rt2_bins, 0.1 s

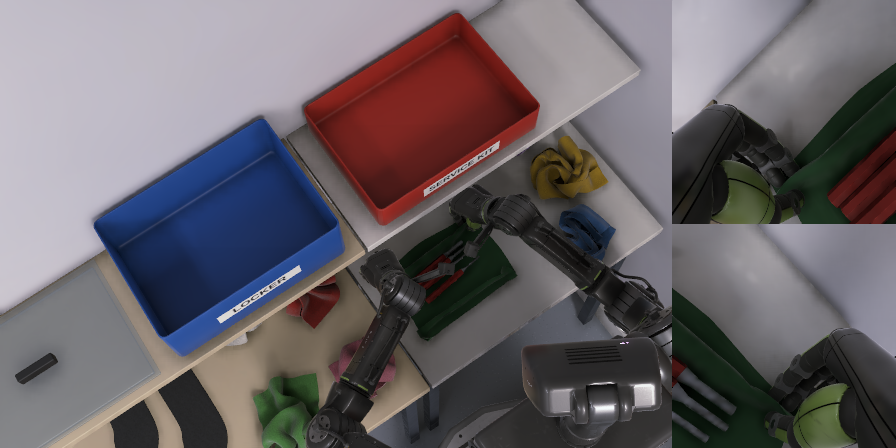R 522 -177 16, 1 -1 -100, 98 20 1, 7, tips 15 35 125, 21 57 126, 4 57 125, -12 57 122, -28 59 109. L 513 26 15, 0 0 -100, -99 13 0, 9, tips 15 -33 124, 21 -58 126, 4 -57 125, -12 -58 122, -28 -60 109. Base. Camera -57 321 1932, 36 -13 -92, -55 -83 -10

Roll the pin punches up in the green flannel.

0 128 128 128 128 128 128 255 128 129 128 128 126 128 128 127 128 128 127 128 128 127 128 127 128 128 128 128 128 254 128 127 128 128 130 128 128 129 128 128 129 128 128 129 128 128 128 128
